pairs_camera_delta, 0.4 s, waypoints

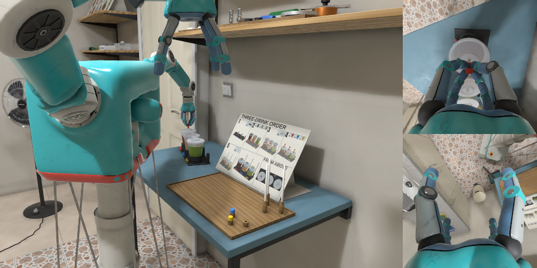R -19 -114 519, 0 97 25, 62 -20 76, 126, tips 0 -73 123, 72 0 123, 0 72 123, -72 0 123. L -75 -58 1757, 1 97 26, 50 -23 83, 10, tips 0 11 122, 12 0 122, 0 -13 122, -12 0 122. Base. Camera 549, 0 -97 -25

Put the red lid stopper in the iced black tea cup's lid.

R: position x=-1 y=+0 z=+0 ring ring_x=+0 ring_y=+0 ring_z=+0 | L: position x=-1 y=+8 z=+2 rotation rx=+0.1 ry=+0.0 rz=-0.1 grip=-10 thumb thumb_x=+0 thumb_y=-9 thumb_z=-5 index index_x=-12 index_y=-1 index_z=-6 middle middle_x=+1 middle_y=+14 middle_z=-8 ring ring_x=+12 ring_y=-1 ring_z=-7 | base forward=+0 left=+0 turn_left=+0.0
